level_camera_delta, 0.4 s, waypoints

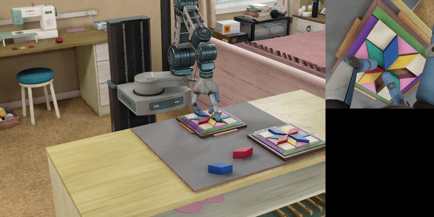R 167 753 1773, 0 100 0, 95 0 32, 22, tips 0 -21 158, 124 0 138, 0 20 158, -124 0 138. Base. Camera 825, -1 38 92, 100 3 0

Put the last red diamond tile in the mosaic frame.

R546499376500551500501t500500500i501500500m500500500r500500500 B500500500
